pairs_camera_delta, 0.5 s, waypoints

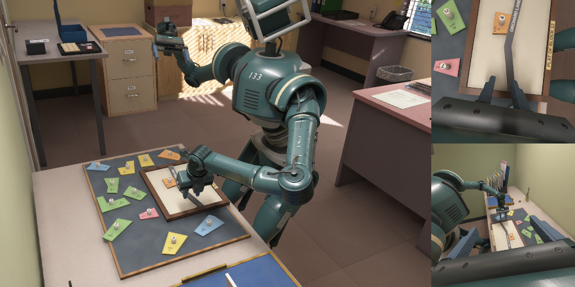R -165 -323 1420, 20 75 -63, -94 -3 -34, 110. L -83 171 1270, -19 62 76, 93 -14 34, 33. Base. Camera 838, 4 -88 -48

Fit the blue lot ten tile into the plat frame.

R: position x=+0 y=+0 z=+0 | L: position x=+64 y=+56 z=-77 rotation rx=-2.0 ry=+12.9 rz=+6.0 | base forward=+0 left=+0 turn_left=+0.0
